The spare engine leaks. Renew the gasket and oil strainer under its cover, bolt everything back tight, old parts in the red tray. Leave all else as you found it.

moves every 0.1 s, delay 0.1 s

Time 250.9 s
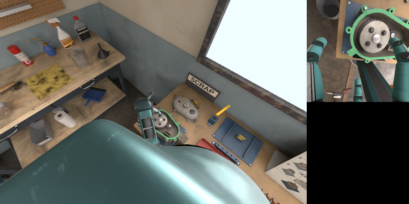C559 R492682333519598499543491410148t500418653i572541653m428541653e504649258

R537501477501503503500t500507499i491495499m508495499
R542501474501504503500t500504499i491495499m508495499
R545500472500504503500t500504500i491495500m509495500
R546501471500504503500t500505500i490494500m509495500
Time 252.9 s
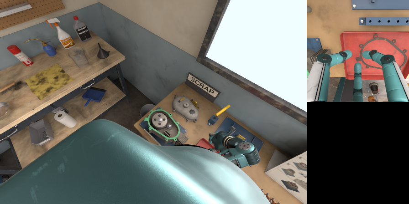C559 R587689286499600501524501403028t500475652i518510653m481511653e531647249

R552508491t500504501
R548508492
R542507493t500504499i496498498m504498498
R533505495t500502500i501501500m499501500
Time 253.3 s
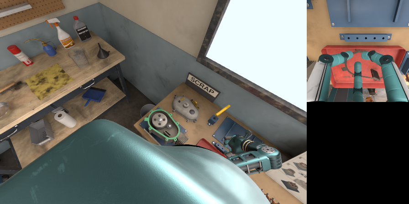C559 R608692283499600501524501403023t500478653i516509652m484509652e549639251

R523503496t500501500
R511502498
hold
hold
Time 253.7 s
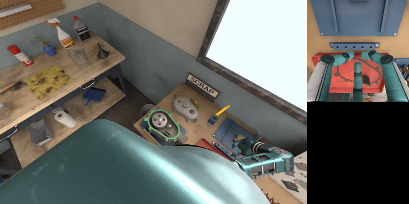C559 R619694281499600501524501403022t500480653i516510652m483510652e558633251

hold
R500500500
B501500500
B509500500
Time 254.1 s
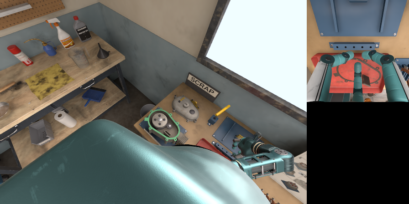C559 R619694281500600501524501403023t500480653i517510652m483510652e558633251

B523500500
B539500500
B551500500
B556500501
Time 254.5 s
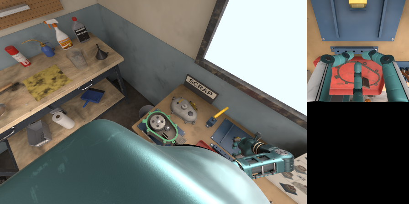C559 R620693282500600501524501403023t500480653i517510652m483510652e560633253

B553500501
B543500501
B528500500
hold
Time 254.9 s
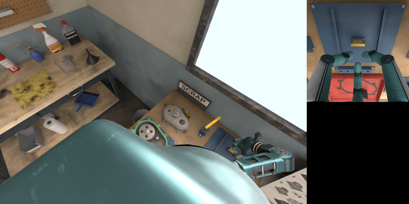C559 R618694280499600500524500403023t500480653i517510652m483510652e556633249

hold
hold
hold
hold
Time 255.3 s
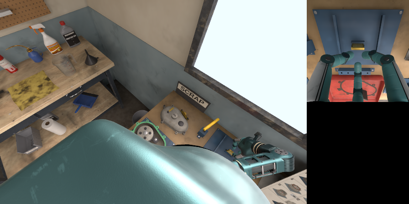C559 R619693281500600501524501403023t500480653i517510652m483510652e559633252

hold
hold
hold
hold
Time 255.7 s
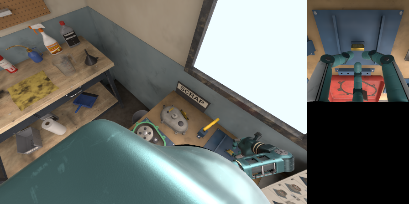C559 R618694280500600500524501403023t500480653i517510652m483510652e558633251

hold
hold
hold
hold
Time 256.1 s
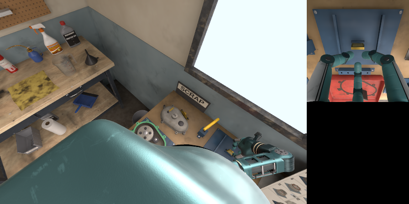C559 R619694281500600501524501403023t500480653i517510652m483510652e559633251

hold
hold
hold
R502508502
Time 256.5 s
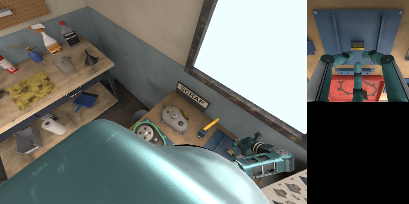C559 R619694281500600501524501403023t500480653i517510652m483510652e558633251

R505516504
R506522506
R506524505
R503522503
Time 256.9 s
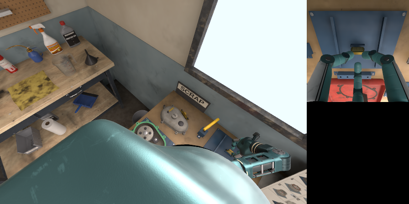C559 R620699282500600501524501403023t500480653i517510652m483510652e561631252

R501516501499501499500
R500509500
R499503500500500500500
R500500500
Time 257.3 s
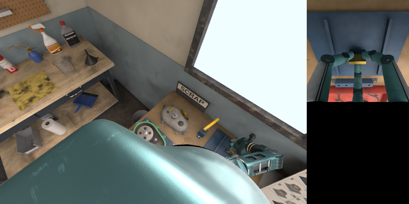C559 R621706283500600499524499403023t500480653i517510652m483510652e563629253

Rt500503500i498499500m502499500
Rt500505500i496498500m504498500
Rt500505500
Rt500505500i496498500m504498500
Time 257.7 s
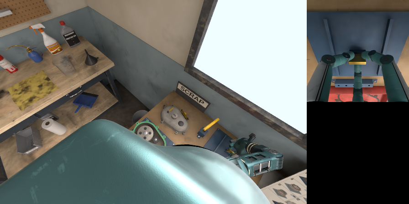C559 R621707283500600500524500403019t500483653i516509652m484509652e564629253

Rt500503498i497498498m504498498
Rt500513493i484491491m517490490
Rt500521487i474485481m527484480
Rt500521487i475485481m529484478
